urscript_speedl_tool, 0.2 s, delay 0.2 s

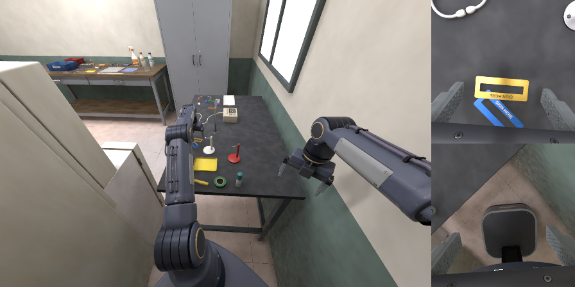R 290 436 289, 0 100 0, 77 0 -64, 110. L -137 612 788, 6 96 26, 97 0 -24, 100. Camera 663, 0 66 75, 100 0 0

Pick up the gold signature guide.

speedl(in_tool([0.000, 0.000, 0.000, 0.00, 0.00, 0.00]), a=5) # right
rq_move(0) # right
speedl(in_tool([0.000, 0.000, 0.000, 0.00, 0.00, 0.00]), a=5) # left
rq_move(23) # left
